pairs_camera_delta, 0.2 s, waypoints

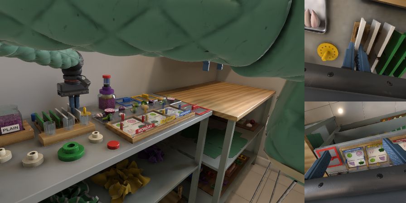R 234 -132 677, -6 96 29, -69 17 -71, 110. L -331 39 755, -6 96 29, -71 16 -68, 6. Base. Camera 1164, 6 -96 -29

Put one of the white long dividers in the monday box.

R: position x=+0 y=+0 z=+0 rotation rx=+0.1 ry=+0.0 rz=+0.1 | L: position x=+12 y=-39 z=-14 grip=-5 | base forward=+0 left=+0 turn_left=+0.0
